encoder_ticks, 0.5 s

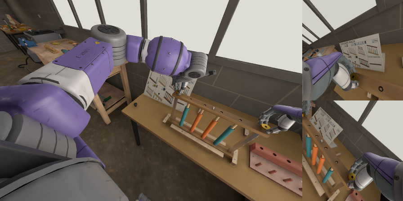R joints 70 49 -53 100 59 -71 21, 532 -190 312, -1 0 -100, 93 37 -1, 23, tips 14 27 124, 24 64 125, 6 66 125, -10 43 56. L joints 109 36 -107 97 60 -89 111, 534 191 312, 0 0 -100, -69 -73 0, 23, tips 15 -26 124, 23 -63 125, 6 -64 125, -10 -43 56. Torso joints 525. Base. Head 37 44. Camera 86 49 665, 58 43 -70, 60 -80 0
2842,2602,1447,3190,2721,1239,2292,23,14,27,124,24,64,125,6,66,125,-10,43,56,3290,2455,825,3152,2731,1034,3306,23,15,-26,124,23,-63,125,6,-64,125,-10,-43,56,525,0,0,2048,2464,2550

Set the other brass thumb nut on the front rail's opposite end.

2870,2438,1410,3191,2386,824,2964,21,15,28,124,23,64,125,6,65,125,-10,42,57,3332,2637,778,3220,2800,1489,2618,20,14,-28,123,24,-61,125,6,-64,125,-10,-43,56,524,0,0,2048,2464,2550
